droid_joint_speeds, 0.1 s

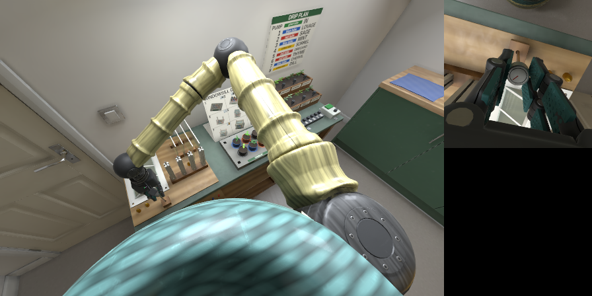R joints 99 10 63 119 -90 -66 102, 474 124 991, -5 -6 -100, -7 100 -5, 24. Torso joints 826. Base. Head -25 53. Camera 118 -31 1666, 54 -25 -80, -42 -91 0

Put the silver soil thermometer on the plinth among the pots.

[0.18, 0.18, 0.10, 0.14, 0.18, -0.08, -0.11, 0.87, 0.008, 0.000, 0.000, 0.00, 0.00, 0.00]
